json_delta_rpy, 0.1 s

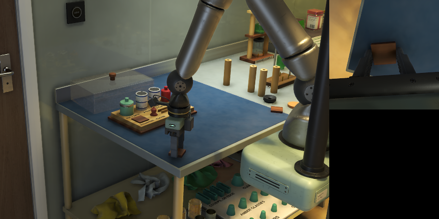R 352 219 14, 0 0 -100, 45 -90 0, 43. Camera -627 1219 738, 66 -64 -39, -68 -73 3

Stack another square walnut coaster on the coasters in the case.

{"arm": {"grip": 0.34}}
